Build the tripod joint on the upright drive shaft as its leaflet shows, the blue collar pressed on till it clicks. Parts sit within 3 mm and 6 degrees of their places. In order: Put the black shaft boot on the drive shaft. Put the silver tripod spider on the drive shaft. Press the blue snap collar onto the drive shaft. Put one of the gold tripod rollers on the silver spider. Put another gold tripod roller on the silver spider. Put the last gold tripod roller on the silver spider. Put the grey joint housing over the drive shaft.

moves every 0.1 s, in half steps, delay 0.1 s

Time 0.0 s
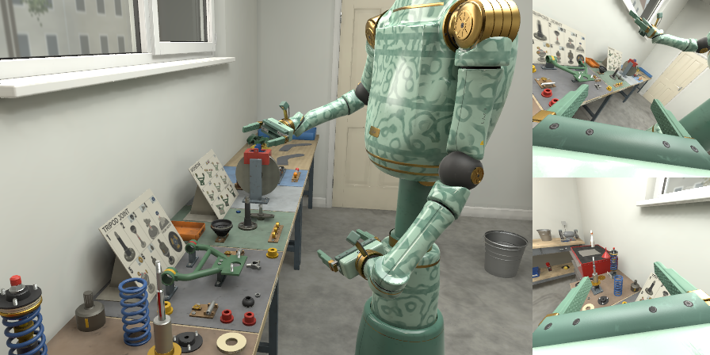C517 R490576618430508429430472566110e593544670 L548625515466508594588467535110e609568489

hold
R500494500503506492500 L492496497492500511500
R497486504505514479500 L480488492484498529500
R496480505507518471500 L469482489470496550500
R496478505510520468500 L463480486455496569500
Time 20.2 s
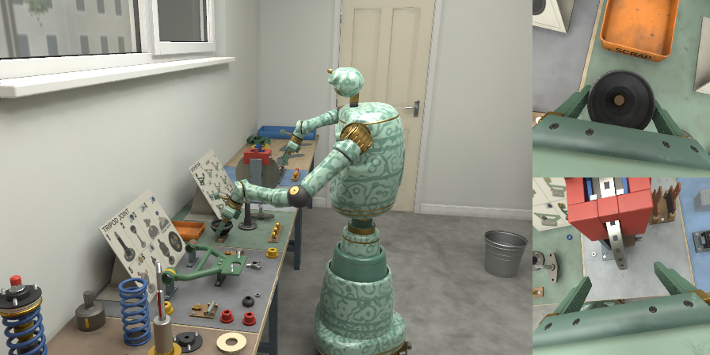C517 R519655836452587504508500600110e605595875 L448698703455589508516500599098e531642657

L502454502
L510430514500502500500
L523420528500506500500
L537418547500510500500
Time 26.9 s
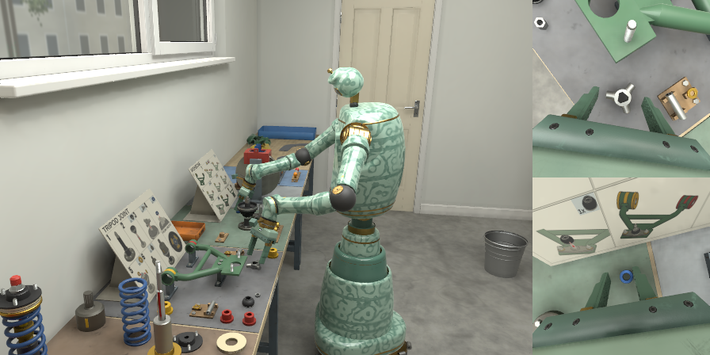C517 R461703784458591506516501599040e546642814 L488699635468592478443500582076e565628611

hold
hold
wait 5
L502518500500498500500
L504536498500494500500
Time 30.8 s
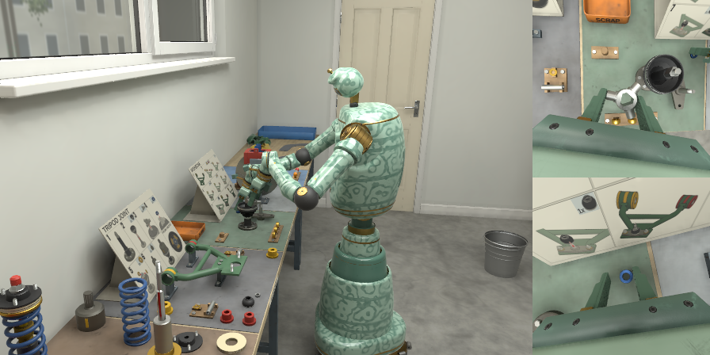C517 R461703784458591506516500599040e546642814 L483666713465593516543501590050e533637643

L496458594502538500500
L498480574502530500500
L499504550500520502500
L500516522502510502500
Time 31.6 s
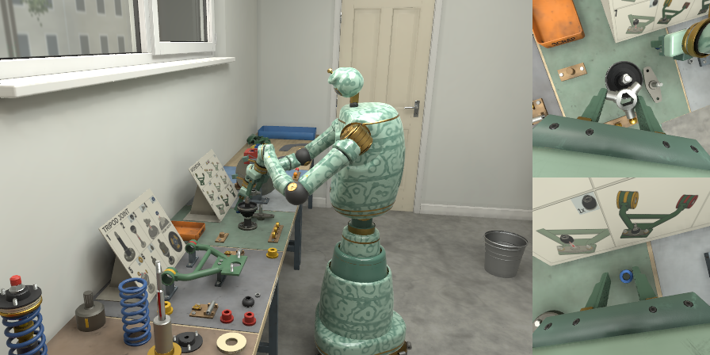C517 R461703784458591506516501599040e546642814 L482665729470592524563501577050e528638655

hold
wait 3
L488498512
L474500521500498500500
L467502529
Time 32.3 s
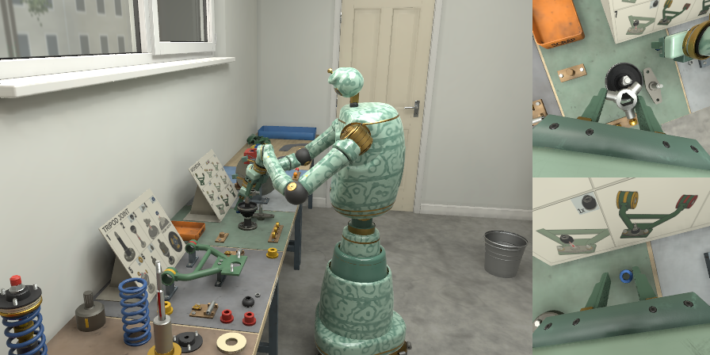C517 R461703784458591506516500599040e546642814 L479665731470592524563500578050e527638658

L467506525500498500500
L480512518
L492518508
L498518502
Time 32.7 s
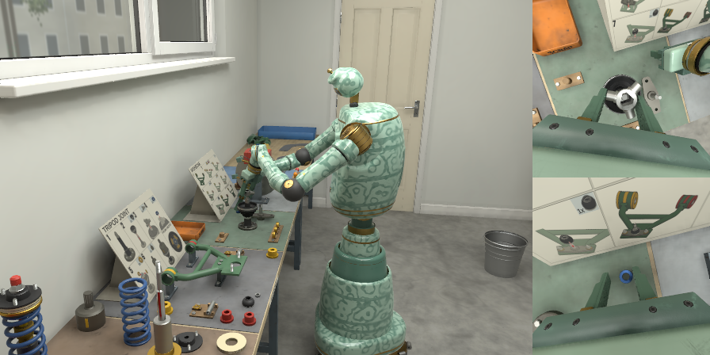C517 R461703784458591506516501599040e546642814 L474668735470593523562500578050e526638663

L500512500500500500500
L502504500
hold
hold
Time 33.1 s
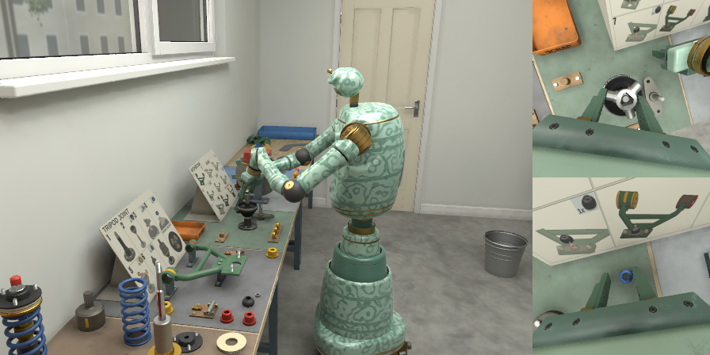C517 R461703784458591506516501599040e546642814 L474670735470593523562500578050e526638663

hold
L502500500
L502504500
L502508498
L502510498
L500510500
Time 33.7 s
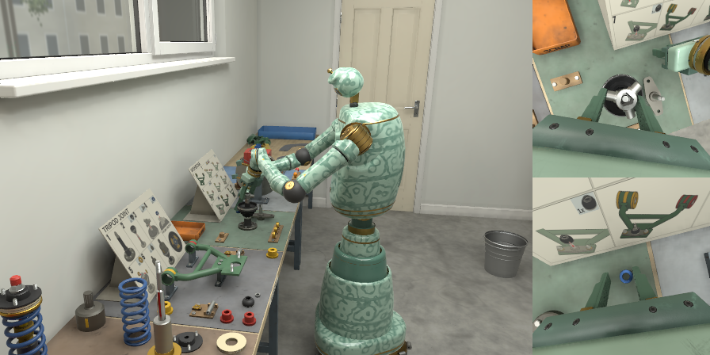C517 R461703784458591506516501599040e546642814 L474671735470593523562500578050e527639663

L500508500
L500510500
L500512500
L500510500
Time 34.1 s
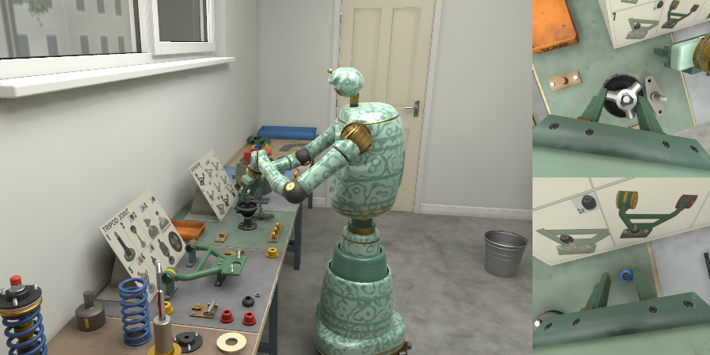C517 R461703784458591506516501599040e546642814 L475673735470593523562500578050e528640663

L500508498e508510502
L500508500
L500510500
L500510500
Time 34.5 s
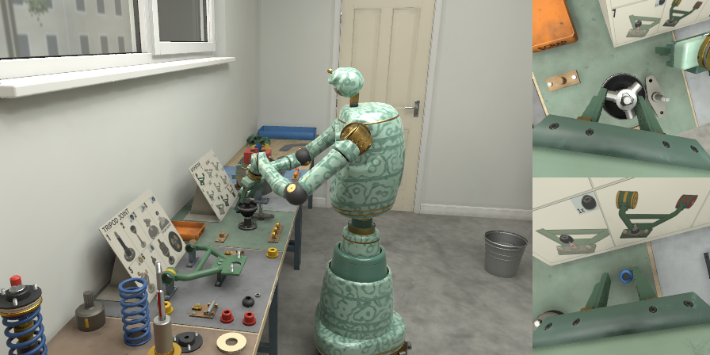C517 R461703784458591506516501599040e546642814 L475676735470593523562500578050e529642663

L500510498
L500508498
L500498500
hold
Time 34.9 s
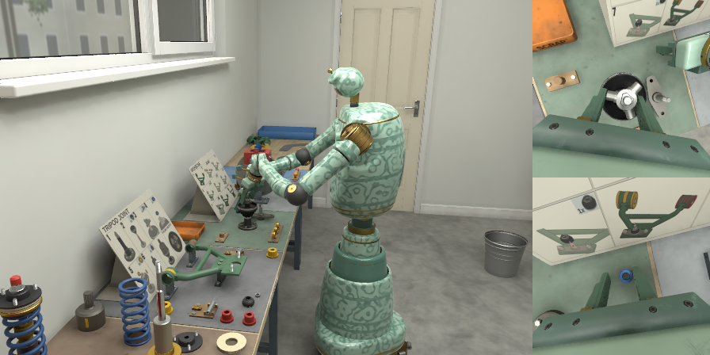C517 R461703784458591506516501599040e546642814 L475677735470592524562500578050e529642663

hold
hold
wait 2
R502500502
R502504504
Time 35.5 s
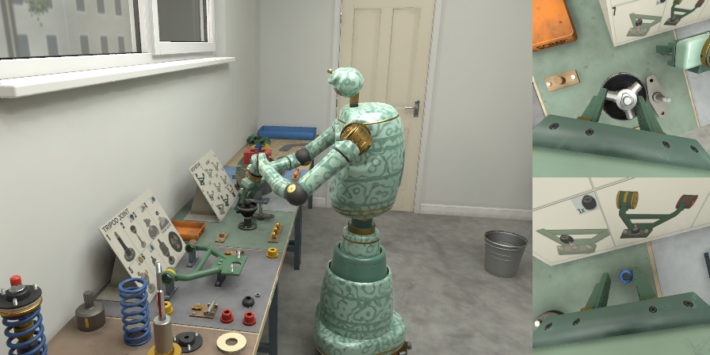C517 R461703784458591506516501599040e546642814 L475677735470593523562500578050e529642664

R502508504
R502510504
R502510504
R502510504
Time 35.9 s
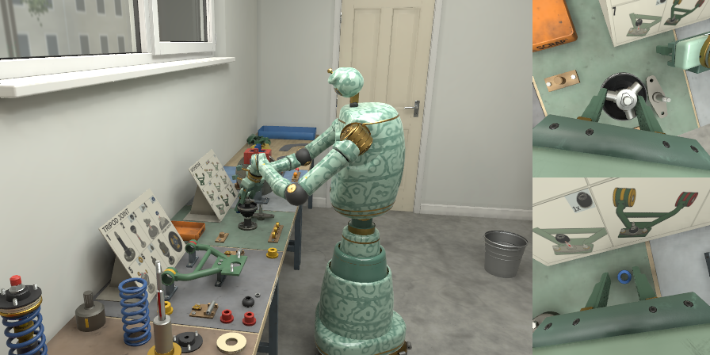C517 R461705784458591506516501599040e547642815 L475677735470593523562500578050e529642664

R502510502
R502510500
R500510498
R500510498
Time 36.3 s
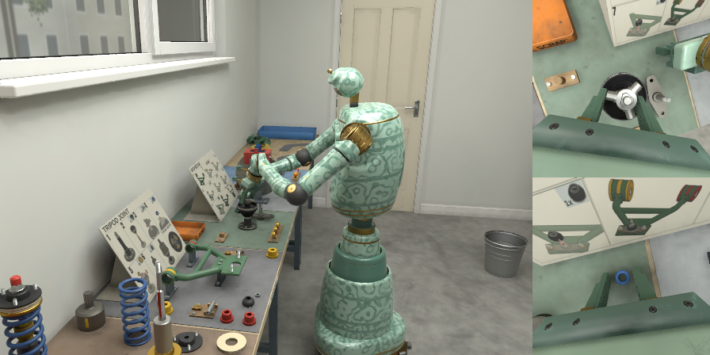C517 R461707785458591506516500599040e547643814 L475677735470593523562500578050e529642664

R500510500
R500500500
hold
hold
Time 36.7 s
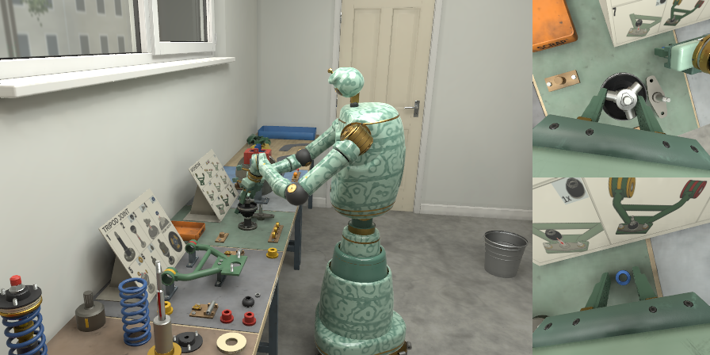C517 R461708785458591507516500599040e547643813 L475677735470593523562500578050e529642664

hold
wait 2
R502498502
hold
R500498502500500500473
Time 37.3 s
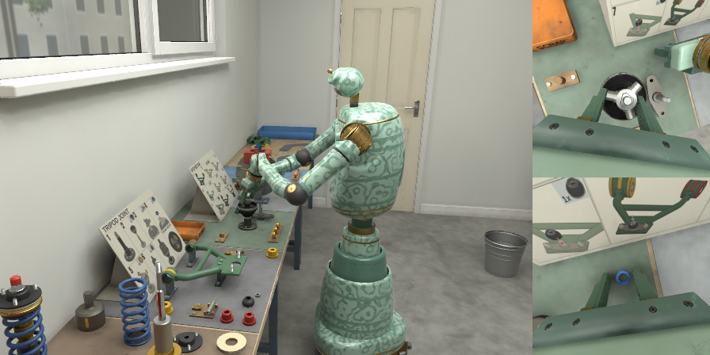C517 R461708785458591506516500599040e547643814 L475677735470593523562500578050e529642664

R500498500
hold
hold
hold
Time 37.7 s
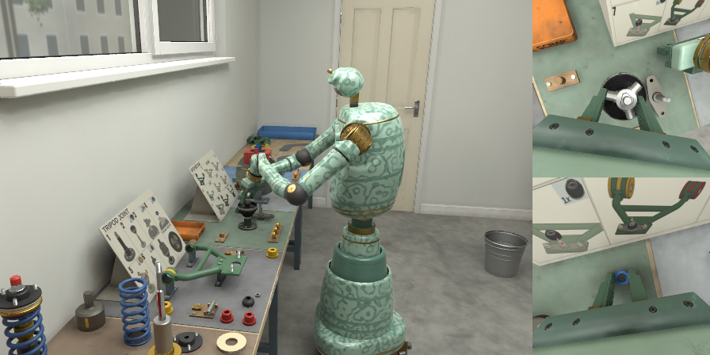C517 R461708785459591506516500599024e547643814 L475677735470593523562500578050e529642664

hold
L500500500500500500518
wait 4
L502498500
R500488500 L502486500
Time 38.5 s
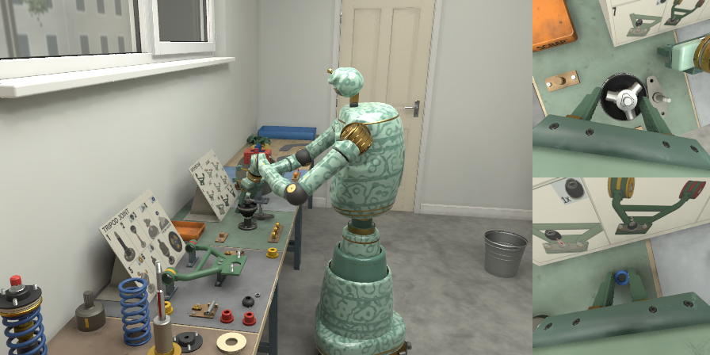C517 R461708785459591506516500599024e547643814 L474677735470593523562500578068e529642664

R502468500 L502468500
R502444496500496500500 L510460492500496500497
R506424488502492500500 L526468477500490500500
R515416470502488500500 L545494457500482500494
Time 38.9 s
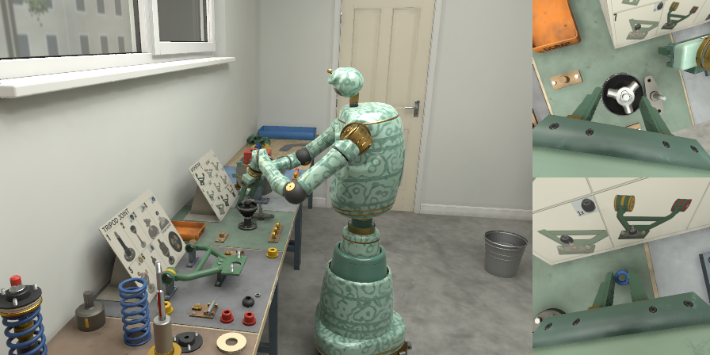C517 R461700784458591506514500599024e547642816 L476671734470593523561500579065e528640663

R527422447500482500500 L561524441500476500500
R534432427500478500500 L569542435500472498495
R538438419500474500500 L573548432500470498500e561530439
R538440415500474498500 L573548432498470498496e567528441
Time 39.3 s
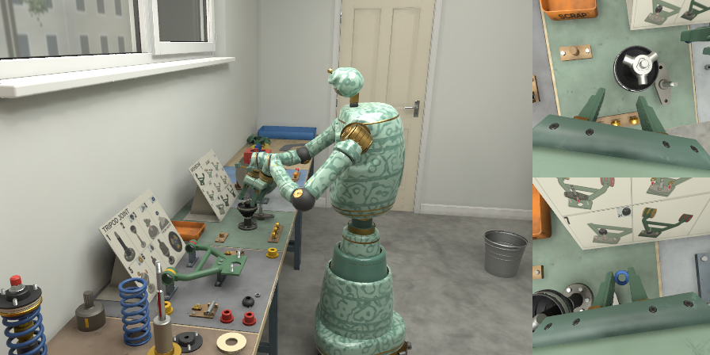C517 R467683771457590500499500600024e546641817 L490677721466592517543500590056e538645648

R540440415500474498500 L573548430498470498500
R540442417500474500500 L573548432500470500495
R540444417500474500500 L573550434500470500500
R540442417500474498500 L559550445498476500500
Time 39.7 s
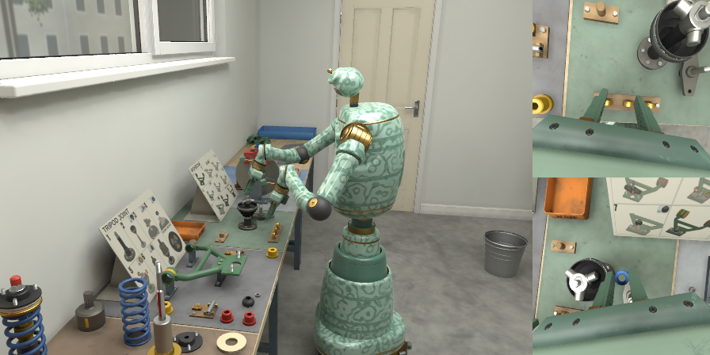C517 R474672755458590493482500598024e544639814 L504686708463592510526500597047e549647639

R538442417500474498500 L537552465498486498500
R531462433500478500500 L518546484500494498500
R521494458500486500500 L506530496
R510514480 L502516500
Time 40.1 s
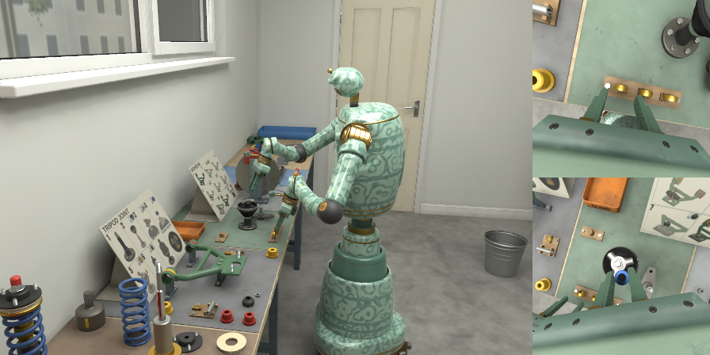C517 R482663739460591486465499594024e540636806 L511696702463593506516500599047e559648632

R502518494498498500500
R500512498 L500500500
hold
R502500500
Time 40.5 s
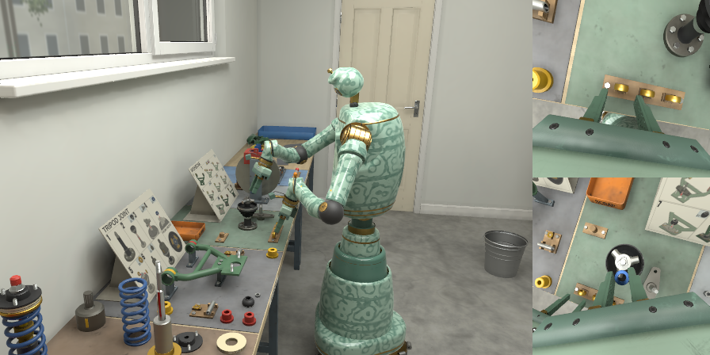C517 R482666739461591485464500593024e540637805 L511697702463593506516500599047e559648632

hold
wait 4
R486500498
R470502495
R464504495
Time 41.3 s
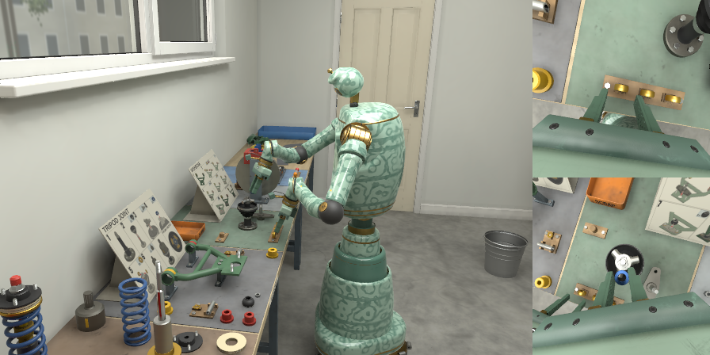C517 R481666738460591485465500594024e540637805 L511697702463593506516500599047e559648632

R470506495500500500500
R482508498
R494510500
hold
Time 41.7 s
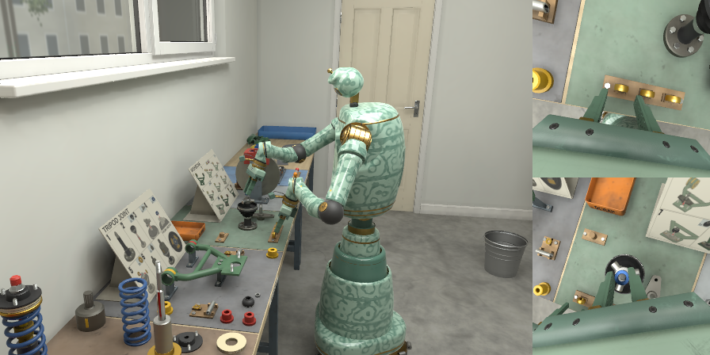C517 R475668737461591485465500593024e538635802 L511697702463593506516500599047e559648632

hold
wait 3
R502502500
R502506500
R500508500
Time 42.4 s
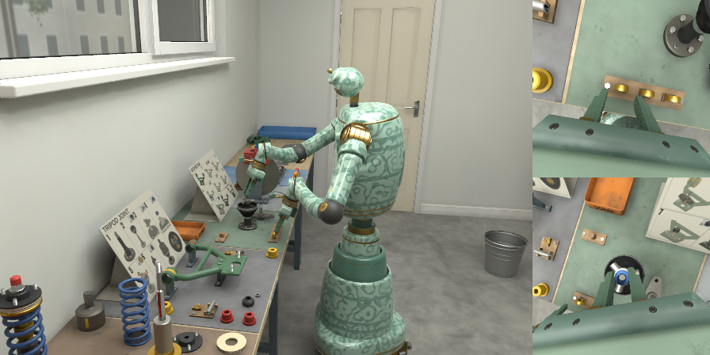C517 R475669738461591485465500593024e539636802 L511697702463593506516500599047e559648632

R500510500
R502510500
R502510500
R500510500
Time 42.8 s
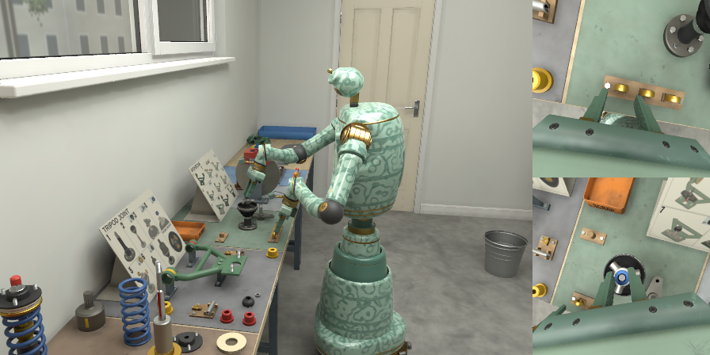C517 R475671738461591485465500593024e539637802 L511697702463593506516500599047e559648632

R500510500
R500510500e506508494
R500514500
R500500500
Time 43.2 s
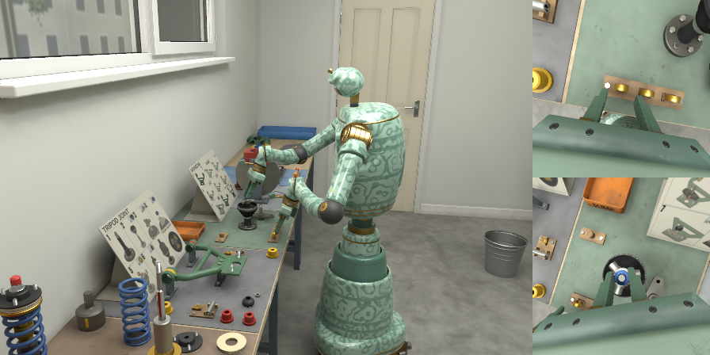C517 R475672737460590485464500593024e540637802 L511696702463593506516500599047e559648632

hold
hold
hold
hold
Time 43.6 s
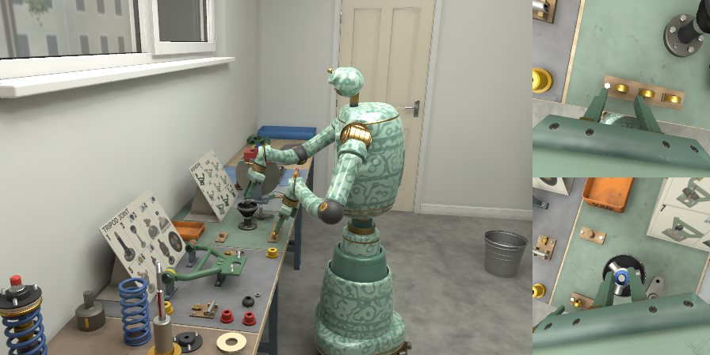C517 R475672738461591485464500593024e540637802 L511697702463593506516500599047e559648632

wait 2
R502504500
R502510500
R502514500
R502518500
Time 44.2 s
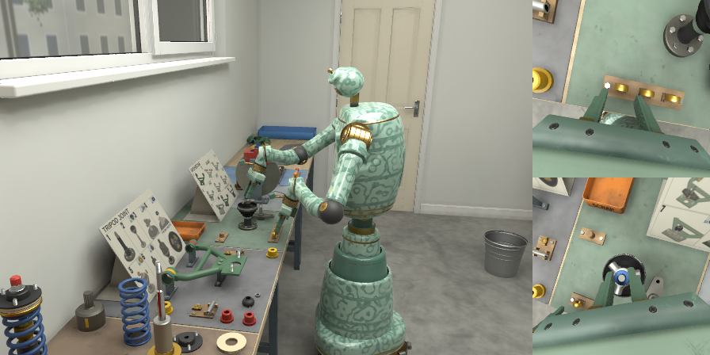C517 R475672737460590485465500594024e540637802 L511696702463593506516500599047e559648632

R502522500
R500526500
R500528500
R500532500
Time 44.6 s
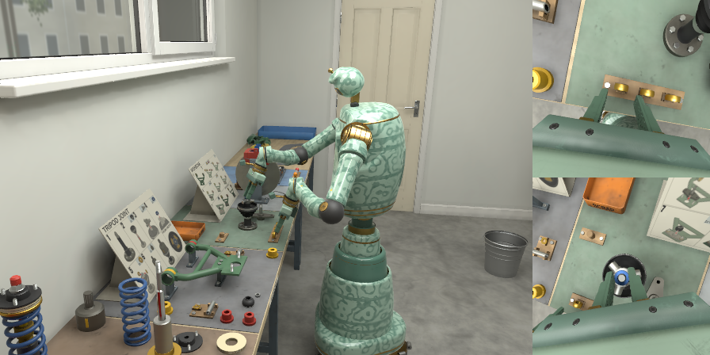C517 R475673737459590485464500593025e540638802 L511696702463593506516500599047e559648632

R500536500
R502540502
R496502500500500500500
R498502500502500496500
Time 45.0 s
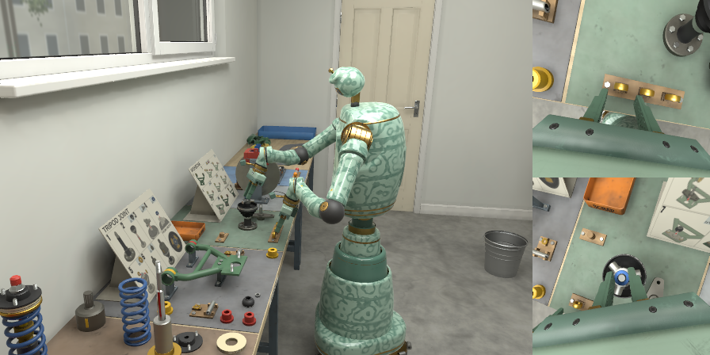C517 R475673737458590484464500593025e541638802 L511696702463593506516500599047e559648632

hold
R498502500500500500500
hold
hold
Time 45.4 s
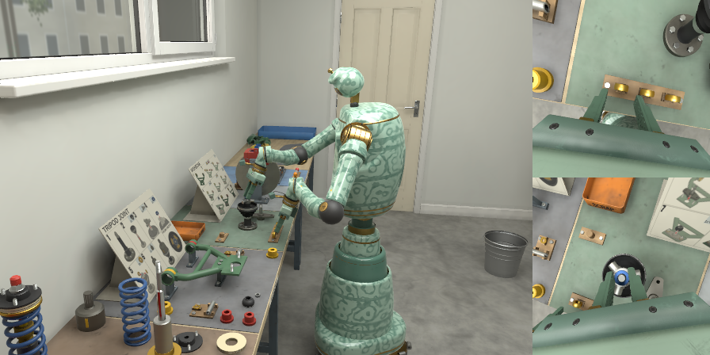C517 R475673737460590485464500593025e540637802 L511696702463593506516500599047e559648632

R500500500
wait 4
R500500500500500500510
R500500500500500500509
hold
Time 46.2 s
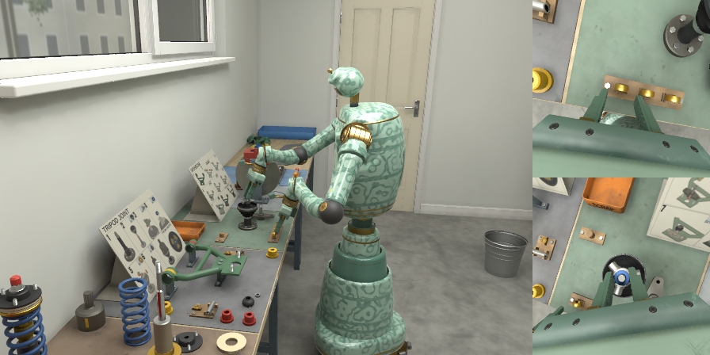C517 R475673737460590485464500593035e540637802 L511697702463593506516500599047e559648632

hold
R500494500500500498497
R500480500
R500474500
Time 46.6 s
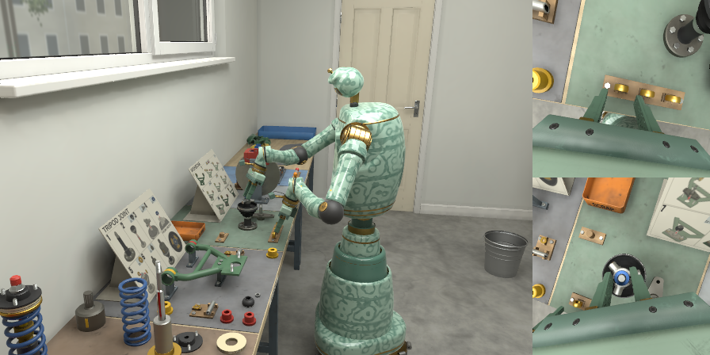C517 R475672737461591485464500593031e539637802 L511697702463593506516500599047e559648632

R498484498
R496494498
hold
R500500500500500500503
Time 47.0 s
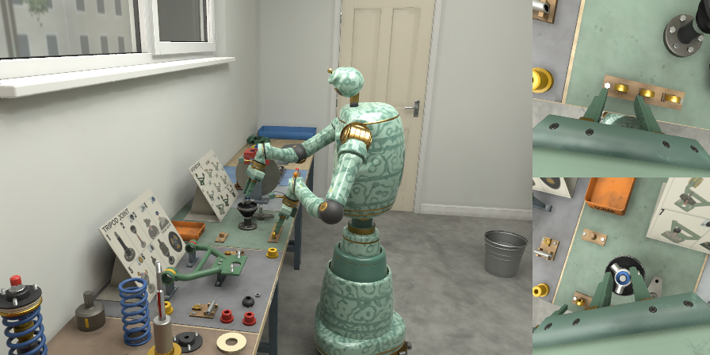C517 R474669737461591485464500593031e539636801 L511697702463593506516500599047e559648632

R502500498500500500486
hold
hold
hold
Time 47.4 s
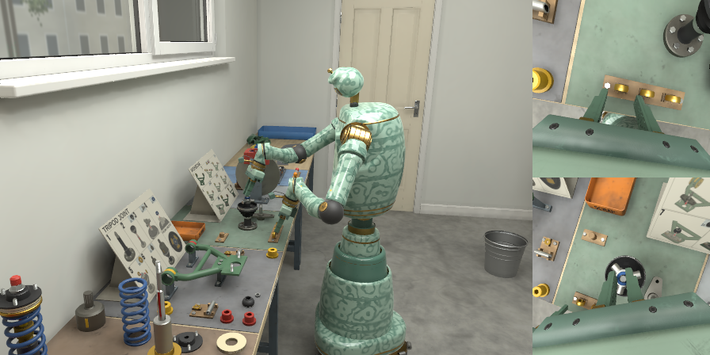C517 R474669737461591485464500593017e539636801 L511697702463593506516500599047e559648632

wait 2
R500500502
R500504502
R500508502
R500510500
R500510500
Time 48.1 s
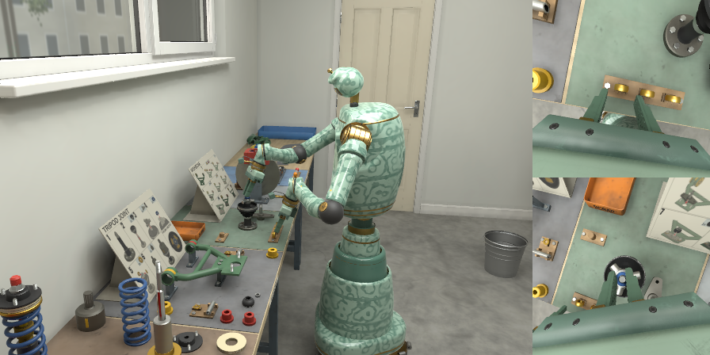C517 R474670737461591485464500593017e539636801 L511697702463593506516500599047e559648632

R502510500
R502514500
R502518500
R502522500
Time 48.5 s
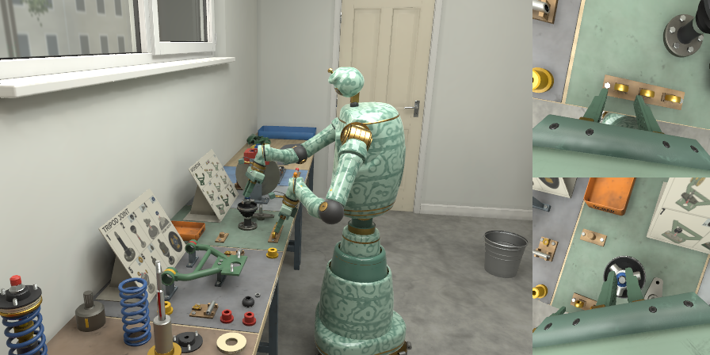C517 R474671737460590485464500593017e539636801 L511696702463593506516500599047e559648632

R502526500
R502530500
R502534500
R502538500
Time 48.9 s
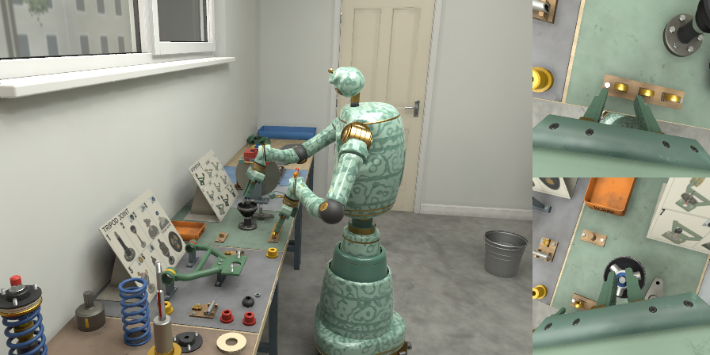C517 R474671737459590484464500593017e539636801 L511696702463593506516500599047e559648632

R502540500
R498502500500500498500
R500502500502500496500
hold
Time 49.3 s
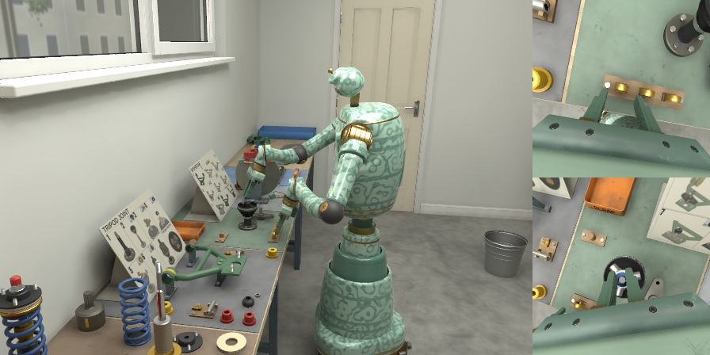C517 R474671737460590484464500593017e539636802 L510697702463593506516500599047e559648632

L502498500
hold
hold
R502500500500500498500
R502496500500500498516
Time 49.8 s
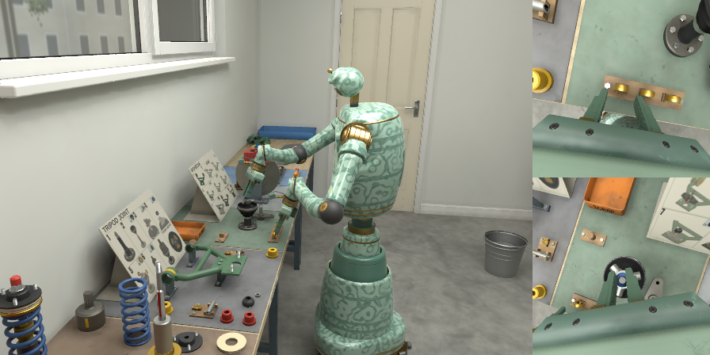C517 R474671737460591485464500593017e539636801 L511697702463593506516500599047e559648632

hold
hold
hold
R502500500
R504508500
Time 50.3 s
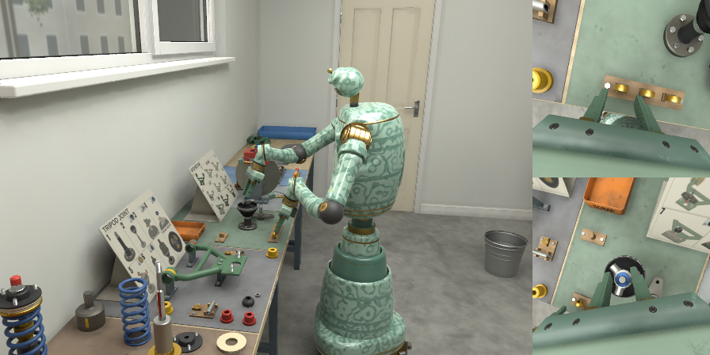C517 R474671737461591485464500593033e539636801 L511697702463593506516500599047e559648632

R508514502500500500480
R506512502
hold
hold
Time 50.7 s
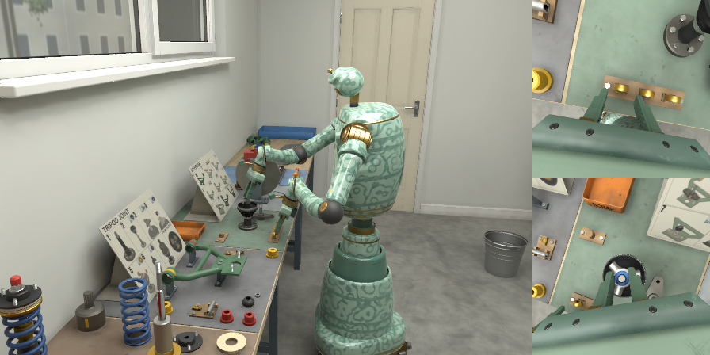C517 R475672737461591485464500593024e540637802 L511697702463593506516500599047e559648632

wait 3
R502502500
R502498500
R502496500
R502494500
R502492500
R502490500
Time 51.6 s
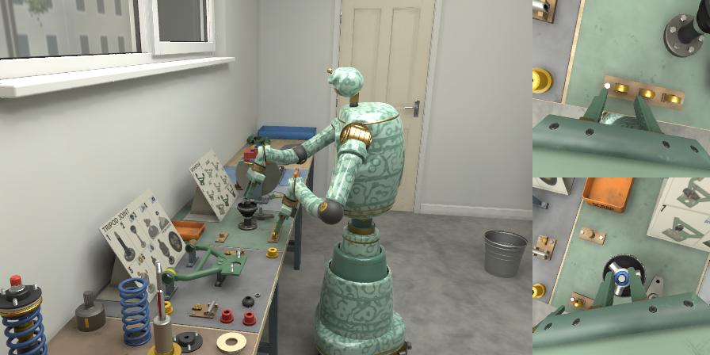C517 R475672737461591485464500593024e540637802 L510697702463593506516500599047e559648632

R502498500
hold
hold
hold
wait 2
